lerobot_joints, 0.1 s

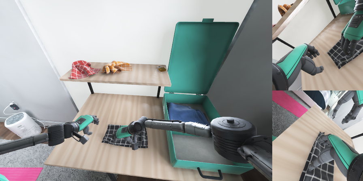R joints 63 11 -106 72 89 -29 -33, 382 120 32, 0 0 -100, 4 100 0, 96, tips 15 -11 123, 21 101 125, 4 105 125, -13 103 122, -28 101 104. L joints -2 81 -37 122 5 -29 70, 401 293 129, 20 -2 -98, -96 21 -20, 44, tips 15 -17 124, 21 -77 125, 4 -77 125, -13 -77 122, -28 -79 110. Torso joints 365. Base. Head 6 37. Camera 98 9 675, 77 8 -63, 11 -99 0
{"right_j1.pos": 63.4, "right_j2.pos": 10.8, "right_j3.pos": -105.5, "right_j4.pos": 72.1, "right_j5.pos": 89.1, "right_j6.pos": -29.3, "right_j7.pos": -33.0, "right_grip.pos": 100, "right_thumb_x.pos": 15.0, "right_thumb_y.pos": -11.1, "right_thumb_z.pos": 123.1, "right_index_x.pos": 21.4, "right_index_y.pos": 101.2, "right_index_z.pos": 125.4, "right_middle_x.pos": 3.7, "right_middle_y.pos": 105.2, "right_middle_z.pos": 125.3, "right_ring_x.pos": -12.8, "right_ring_y.pos": 102.9, "right_ring_z.pos": 122.1, "right_little_x.pos": -27.5, "right_little_y.pos": 101.5, "right_little_z.pos": 103.9, "left_j1.pos": -1.5, "left_j2.pos": 80.8, "left_j3.pos": -37.0, "left_j4.pos": 121.6, "left_j5.pos": 5.4, "left_j6.pos": -29.3, "left_j7.pos": 69.6, "left_grip.pos": 46, "left_thumb_x.pos": 14.6, "left_thumb_y.pos": -17.4, "left_thumb_z.pos": 124.4, "left_index_x.pos": 21.2, "left_index_y.pos": -76.9, "left_index_z.pos": 125.3, "left_middle_x.pos": 3.8, "left_middle_y.pos": -76.8, "left_middle_z.pos": 125.3, "left_ring_x.pos": -12.9, "left_ring_y.pos": -77.2, "left_ring_z.pos": 121.8, "left_little_x.pos": -27.8, "left_little_y.pos": -79.4, "left_little_z.pos": 109.6, "t1.pos": 365.0, "forward.pos": 0.0, "left.pos": 0.0, "turn_left.pos": 0.0, "pan.pos": 6.1, "tilt.pos": 37.4}

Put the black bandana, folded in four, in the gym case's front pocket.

{"right_j1.pos": 64.6, "right_j2.pos": 10.3, "right_j3.pos": -105.4, "right_j4.pos": 71.2, "right_j5.pos": 91.7, "right_j6.pos": -30.1, "right_j7.pos": -34.7, "right_grip.pos": 95, "right_thumb_x.pos": 15.0, "right_thumb_y.pos": -5.9, "right_thumb_z.pos": 124.4, "right_index_x.pos": 21.3, "right_index_y.pos": 99.1, "right_index_z.pos": 125.4, "right_middle_x.pos": 3.7, "right_middle_y.pos": 101.0, "right_middle_z.pos": 125.3, "right_ring_x.pos": -12.8, "right_ring_y.pos": 101.2, "right_ring_z.pos": 121.1, "right_little_x.pos": -27.5, "right_little_y.pos": 100.1, "right_little_z.pos": 104.6, "left_j1.pos": -1.5, "left_j2.pos": 80.7, "left_j3.pos": -37.0, "left_j4.pos": 121.5, "left_j5.pos": 5.4, "left_j6.pos": -29.3, "left_j7.pos": 69.6, "left_grip.pos": 47, "left_thumb_x.pos": 14.8, "left_thumb_y.pos": -17.1, "left_thumb_z.pos": 124.4, "left_index_x.pos": 21.1, "left_index_y.pos": -76.9, "left_index_z.pos": 125.2, "left_middle_x.pos": 3.8, "left_middle_y.pos": -76.9, "left_middle_z.pos": 125.3, "left_ring_x.pos": -12.8, "left_ring_y.pos": -77.3, "left_ring_z.pos": 121.8, "left_little_x.pos": -27.8, "left_little_y.pos": -79.5, "left_little_z.pos": 109.6, "t1.pos": 365.2, "forward.pos": 0.1, "left.pos": 0.1, "turn_left.pos": 0.0, "pan.pos": 6.2, "tilt.pos": 37.5}
